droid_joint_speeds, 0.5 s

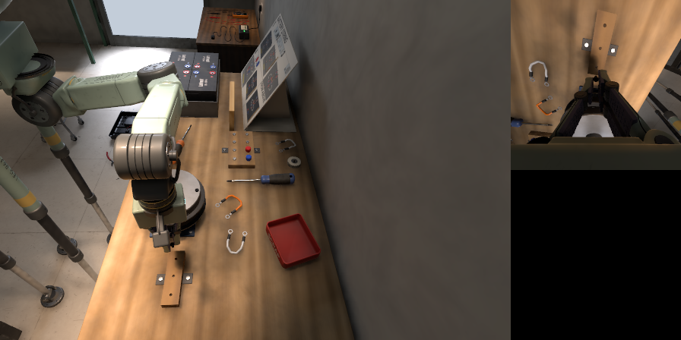R joints 11 104 79 81 77 103 -8, 564 -449 96, 0 1 -100, -100 -6 0, 8. Torso joints 594. Camera 649 -766 636, 18 66 -73, 98 -19 7

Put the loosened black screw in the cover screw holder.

[-0.01, -0.08, 0.05, 0.05, 0.06, -0.07, 0.24, 0.96, -0.001]
